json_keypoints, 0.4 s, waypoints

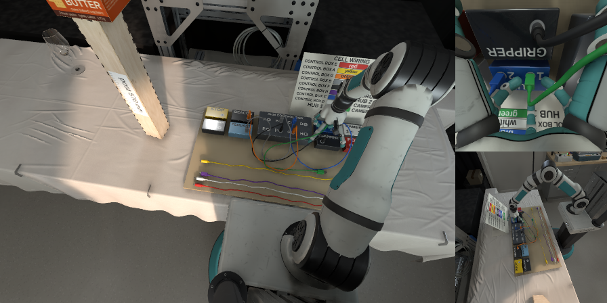R 633 -158 64, 6 -4 -100, 81 58 3, 136, tips 0 -118 127, 111 -36 130, 17 18 141, -49 68 147, -22 -9 142. Base. Camera 5 198 870, 46 8 -88, 17 -99 0
{"arm": {"points": [625.3, -153.6, 183.8, 569.6, -203.7, 62.0, 696.2, -112.9, 66.4], "thumb": [0.0, -118.4, 126.9], "index": [110.7, -35.6, 129.9], "middle": [17.2, 18.5, 141.1], "ring": [-49.5, 68.1, 146.7], "little": [-22.4, -9.2, 142.1]}, "base": [0.0, 0.0, 0.000]}

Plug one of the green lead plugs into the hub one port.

{"arm": {"points": [630.0, -155.9, 205.1, 573.1, -205.2, 83.1, 702.0, -115.6, 87.8], "thumb": [0.0, -118.3, 126.6], "index": [112.3, -33.8, 129.3], "middle": [17.2, 18.7, 141.1], "ring": [-50.9, 69.9, 146.3], "little": [-23.6, -12.4, 145.9]}, "base": [0.1, -0.1, -0.001]}
